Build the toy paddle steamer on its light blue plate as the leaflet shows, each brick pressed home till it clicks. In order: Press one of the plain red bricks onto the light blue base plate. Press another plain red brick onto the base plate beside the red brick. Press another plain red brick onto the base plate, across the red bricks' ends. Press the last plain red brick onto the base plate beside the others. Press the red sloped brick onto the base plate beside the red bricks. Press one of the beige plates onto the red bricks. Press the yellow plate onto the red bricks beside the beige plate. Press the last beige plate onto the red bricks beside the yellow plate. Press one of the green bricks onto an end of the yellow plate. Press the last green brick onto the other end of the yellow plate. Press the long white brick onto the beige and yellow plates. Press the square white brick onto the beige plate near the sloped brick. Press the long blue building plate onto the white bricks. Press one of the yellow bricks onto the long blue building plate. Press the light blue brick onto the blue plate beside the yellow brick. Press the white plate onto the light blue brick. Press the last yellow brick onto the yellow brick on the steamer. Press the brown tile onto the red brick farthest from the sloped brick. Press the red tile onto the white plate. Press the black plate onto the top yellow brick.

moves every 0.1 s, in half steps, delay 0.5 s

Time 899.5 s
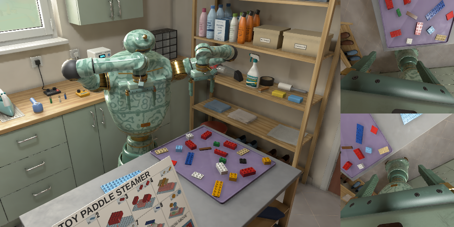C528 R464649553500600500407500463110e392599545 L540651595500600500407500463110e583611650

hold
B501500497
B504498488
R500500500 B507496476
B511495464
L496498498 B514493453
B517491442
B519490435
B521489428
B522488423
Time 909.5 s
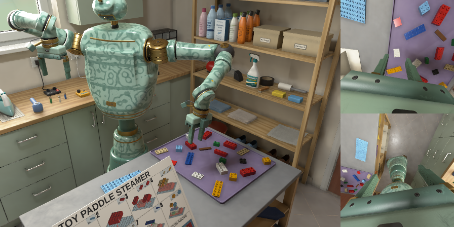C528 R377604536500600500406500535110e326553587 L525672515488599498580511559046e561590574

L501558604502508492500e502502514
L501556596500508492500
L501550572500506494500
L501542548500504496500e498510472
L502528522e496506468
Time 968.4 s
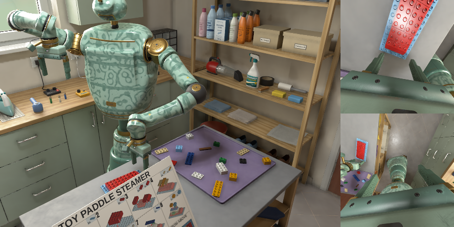C528 R377604536500600500406500535110e326553587 L466700508500600499425501566070e527624535

L549502601502424500500
L545504594502434500500
L533510570500448500500
L518516542500464500500
L506516518502482500500
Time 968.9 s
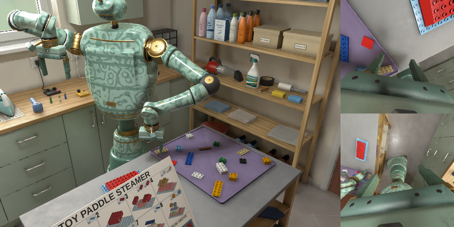C528 R377604536500600500406500535110e326553587 L480698537500600500400500494070e545617549

L502514506
L500508500
L500504500500500500500
hold
hold
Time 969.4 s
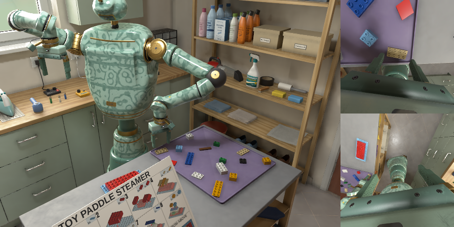C528 R377604536500600500406500535110e326553587 L487701552500600500411500455070e551613555

L500500500
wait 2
L500512496
L500526494
L500532496
L500530500
L500520500
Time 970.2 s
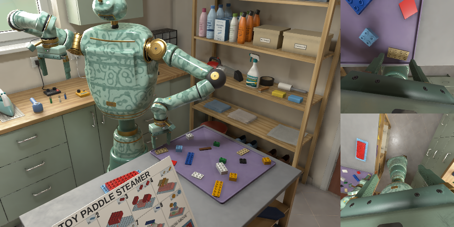C528 R377604536500600500406500535110e326553587 L487702552500600500411500454070e551614556

L500508502
L500502500498500500500
hold
hold
hold
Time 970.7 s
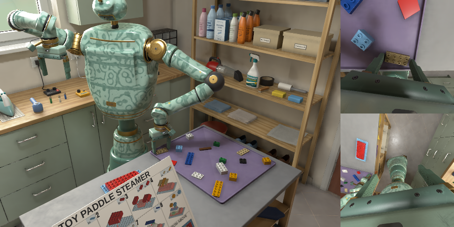C528 R377604536500600500406500535110e326553587 L487709552500600501411500454070e549618555

L500500500500500500495
hold
hold
hold
L500498502500500500488
hold
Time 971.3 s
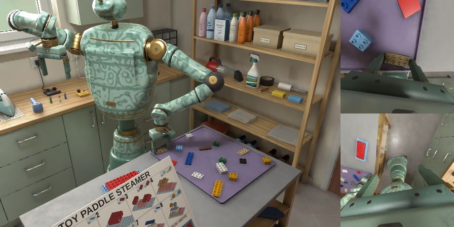C528 R377604536500600500406500535110e326553587 L487710552500600500411500454067e549619555

hold
L500500500
hold
L500498500
L500484500
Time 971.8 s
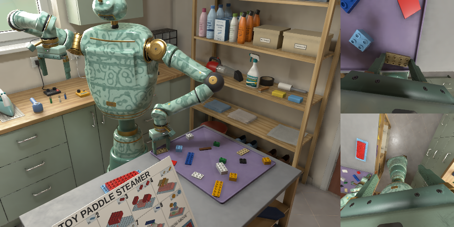C528 R377604536500600500406500535110e326553587 L487710552500600500411500454063e549619555

L500464500
L488452484500512500500
L468452454500530500500
L445464425500548500500
L431484405502558500500e443528441
L425496395500562500500
L423498391498566500500
L423498393498566500500
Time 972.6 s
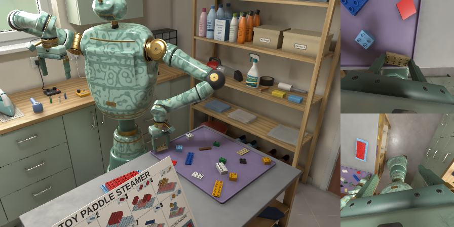C528 R377604536500600500406500535110e326553587 L486704550500600500410500457063e550616555

L423498395498566500500
L425498395498566500500
L425498395498566502500
L427498397498562502500
L429502401498558500500
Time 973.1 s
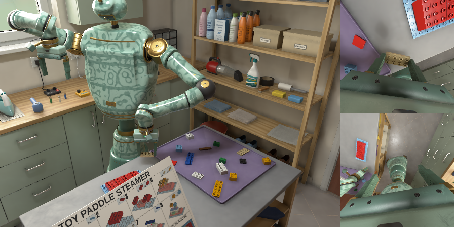C528 R377604536500600500406500535110e326553587 L469700526500600500400500507063e535622541

L441508417498550500500
L459516442498538500500
L480518468496524500500
L494514488
hold
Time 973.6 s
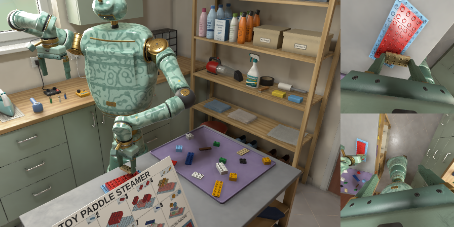C528 R377604536500600500406500535110e326553587 L447700496500600501425499566063e506628527

L502504500
hold
hold
hold
hold
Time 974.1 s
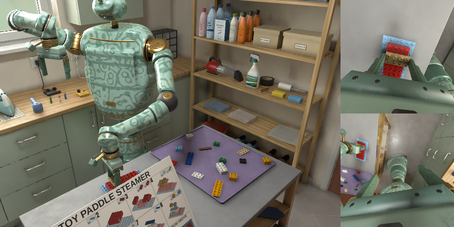C528 R377604536500600500406500535110e326553587 L439703485500600500443500582063e495629525

hold
L502500502
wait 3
L500500500
L500502498
L500504498
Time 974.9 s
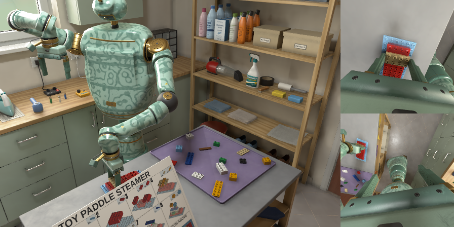C528 R377604536500600500406500535110e326553587 L440703485500600500443500582063e495629526

hold
hold
hold
hold
hold
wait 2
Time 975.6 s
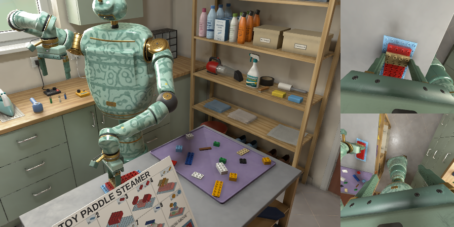C528 R377604536500600500406500535110e326553587 L440704484500600500443500582063e495630526

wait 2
L500500500
L500504500
L500506500
L500508500
L500512502
L500518502
L500522502
L500526502
L500526502
hold
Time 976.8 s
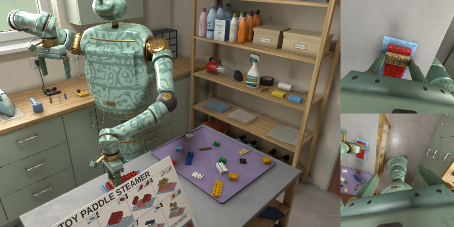C528 R377604537500600500406500535110e326553587 L440705484500600499442501582063e494630526

hold
hold
L502512502
L502502502502502500510
L502500502502502500507
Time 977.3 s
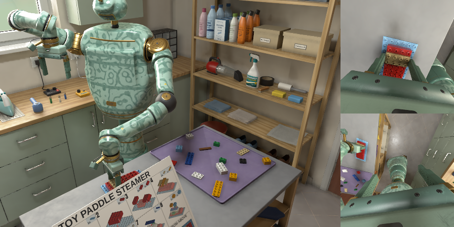C528 R377604537500600500406500535110e326553587 L440706484500600499442501582063e493631526

hold
hold
hold
L500498500
hold
hold
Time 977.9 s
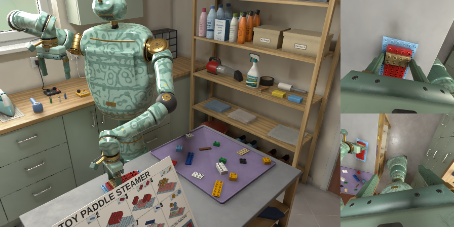C528 R377604536500600500406500535110e326553587 L440706484501600500443500582070e494631526

hold
L506478500500498500500
L516458500500496500500
L552460497500490500500
L592476497500484500476
L618490497500480500500
L624496499500480500500
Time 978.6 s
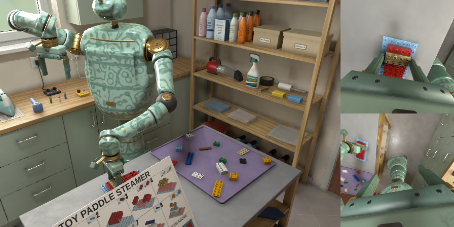C528 R377604536500600500406500535110e326553587 L440706484500600500443500582070e495630526

L626500497502480500500
L624500497502480500500
L626500497500478500500
L628500497500478500500
L626500497500478500500
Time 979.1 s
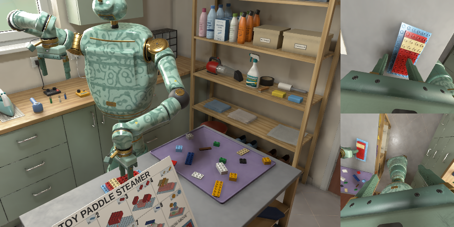C528 R377604536500600500406500535110e326553587 L460698484500600500433501575046e515625529

L626498497500478500500
L624498497500480500500
L626498497500478500500
L624500497500478500500
L626500499500478500500
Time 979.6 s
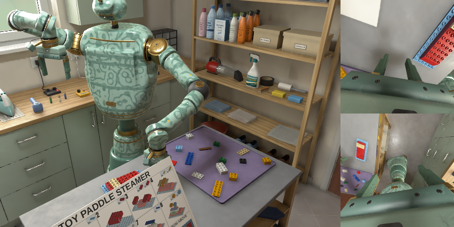C528 R377604536500600500406500535110e326553587 L493698482500600500420500561046e534619538

L618500497500482500500
L612502497500484500500
L584510499500486500500
L558518501498488498500
L528518500
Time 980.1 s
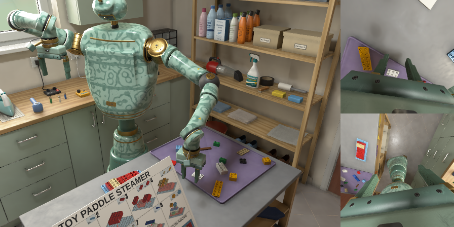C528 R377604536500600500406500535110e326553587 L522698482500600500411500545046e542615544

L510514500500498498500
L500508500
L498504500
hold
hold
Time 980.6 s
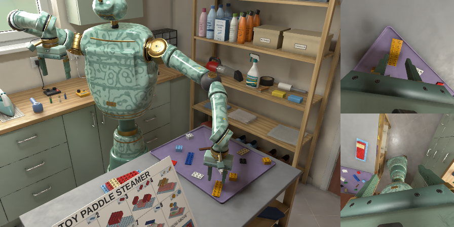C528 R377604536500600500406500535110e326553587 L547700481499600500405499532046e544615546

hold
hold
L500514502500502500500e494500496
L500528504500504500500
L500534504
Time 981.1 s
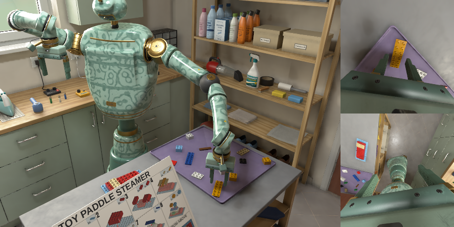C528 R377604536500600500406500535110e326553587 L549702481500600500405500532046e542617545

L500530502
L500520500
hold
L500502502
hold
hold
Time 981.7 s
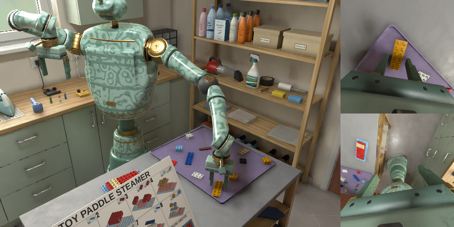C528 R377604536500600500406500535110e326553587 L549708481500600501406500533046e540620544

hold
L500500500500500500487
hold
hold
hold
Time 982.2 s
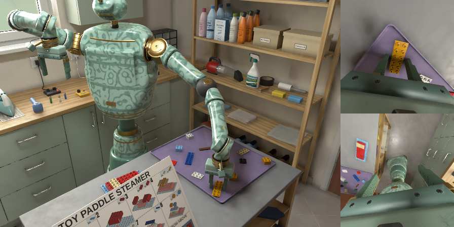C528 R377604536500600500406500535110e326553587 L549710481500600500406500533046e539621544

L500498500498500500493
hold
L500498502500500500500
L500500502
L506498506
L518498514
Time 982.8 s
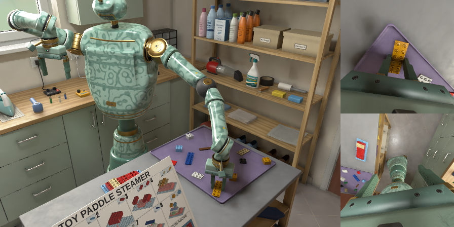C528 R377604536500600500406500535110e326553587 L548710481500600500406500533031e539621544

L520498516
hold
L502500502500500500510
L500500500500500500508
hold
hold
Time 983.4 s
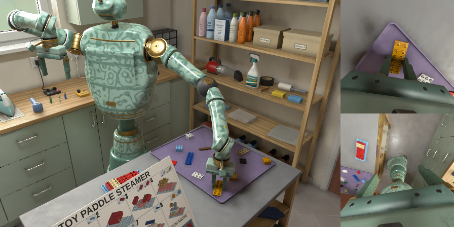C528 R377604536500600500406500535110e326553587 L550710483500600500406500533031e540620545

hold
hold
hold
hold
L500478502
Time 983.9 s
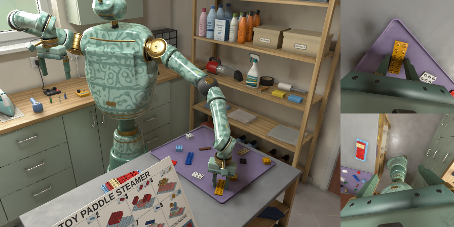C528 R377604536500600500406500535110e326553587 L551710483500600500406500533039e541620545

L500456502500502500500
L502444500500514500500
L500450500500530500540
L500468500500552500540
L500488500500568500540
L500498500500574500528
L500498500500574500500
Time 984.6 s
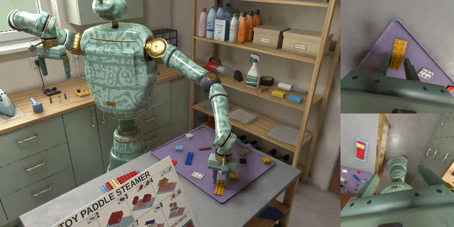C528 R377604536500600500406500535110e326553587 L552704484500600500406500535039e543617547

L500498502500576500500
L500500502498578500500
L498498500498576500500
L500498500500576500500
L500500500500572500500
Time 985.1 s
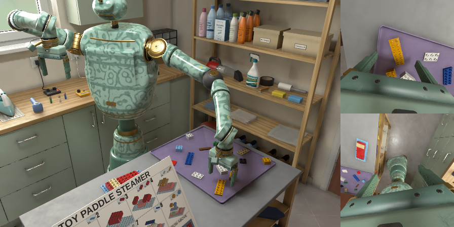C528 R377604536500600500406500535110e326553587 L552699483500600500437500578102e546613548

L500502502498566500500
L500506502498550500500
L500512500500530500500
L500516500500514500500e492504492
L500514500
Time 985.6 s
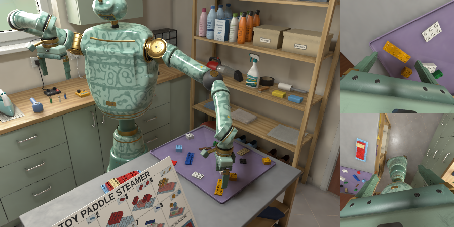C528 R377604536500600500406500535110e326553587 L552699483500600500502500600102e546614549

L500508500
hold
L500500502
L500500502
hold
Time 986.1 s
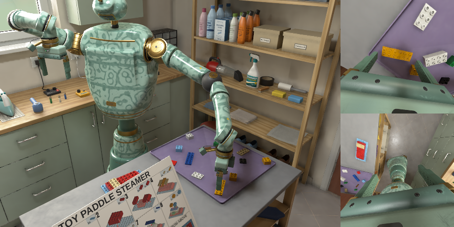C528 R377604536500600500406500535110e326553587 L552701483500600500534500594102e545616548

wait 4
L498498500
hold
hold
L500500500
hold
L500506500
L500518500
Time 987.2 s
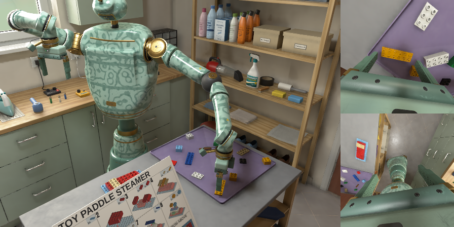C528 R377604536500600500406500535110e326553587 L551702484500600500533500594102e545616548

L500530500
L500534500
L500526500
L500514502
L500504502
hold
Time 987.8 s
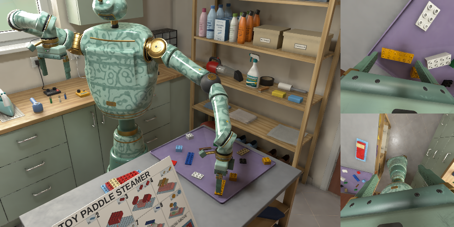C528 R377604536500600500406500535110e326553587 L551705483500600500533500594102e544617547

L500500500
hold
hold
hold
L500498500500500500494
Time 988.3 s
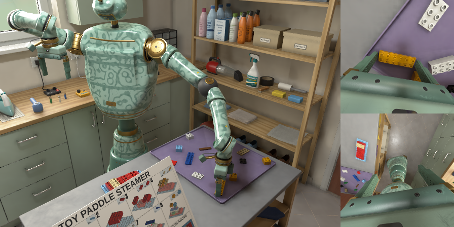C528 R377604536500600500406500535110e326553587 L551710483500600500533500594102e541621546

hold
hold
hold
L500500502500500500489
hold
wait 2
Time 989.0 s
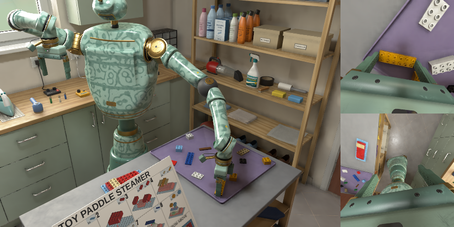C528 R377604536500600500406500535110e326553587 L551710483500600500533500594096e540621546

hold
L500498500
L500486500
L500464500
L480450502500494500500
L446446505500484500500
L410460507502476500500
L386480507502472502500
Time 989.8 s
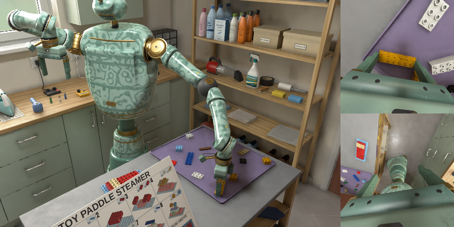C528 R377604536500600500406500535110e326553587 L551710483500600500533500594095e541621546

L374494507502468502500
L370498509502466500500
L372498509500466500500
L370498509500468502500
L372498509502468502500
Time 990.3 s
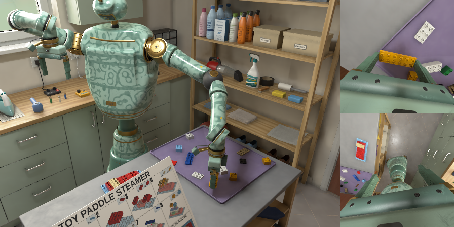C528 R377604536500600500406500535110e326553587 L541699484501600500524500597095e546614549

L374498509502466500500
L372498509500466500500
L372498509500466500500e440522461
L370498509500466500500
L372498509500466500500
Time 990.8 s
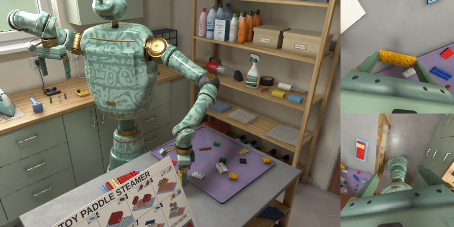C528 R377604536500600500406500535110e326553587 L508699486500600500494500600095e541617544

L376500509500468500500
L384502509500472500500
L408508505500478500500
L436520499500484502500
L466522498500492502500
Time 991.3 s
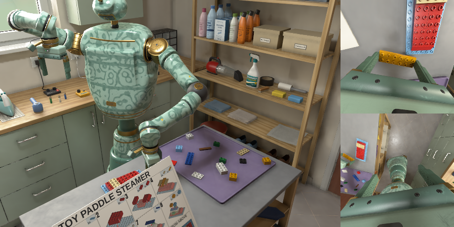C528 R377604536500600500406500535110e326553587 L475699488500600500464500593095e526624535

L488514500
L500506500
hold
hold
hold
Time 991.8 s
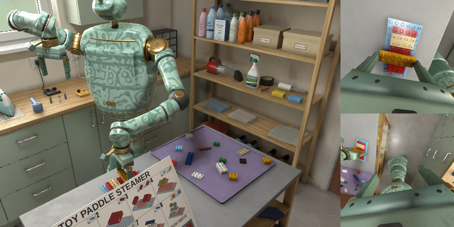C528 R377604536500600500406500535110e326553587 L449701489500600500444500583095e506629528

L498502500498498498500
L496504498
hold
hold
L500500500
hold
